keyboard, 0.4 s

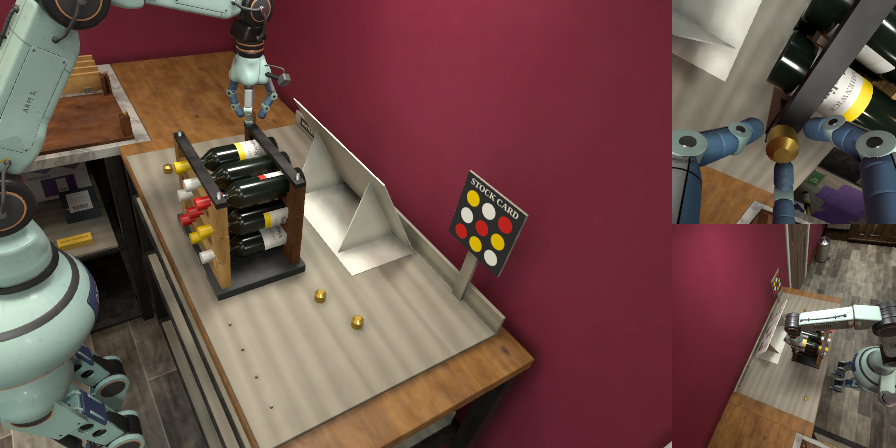R -142 568 1036, 0 100 -1, -85 0 -53, 39, tips 0 -28 146, 24 14 147, -24 14 147. Base. Camera 868, 7 65 76, 99 -11 0

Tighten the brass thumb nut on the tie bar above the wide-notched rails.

> r2 w1 e2 x27 thumb 0 10 -4 index -12 -6 -6 middle 12 -6 -6
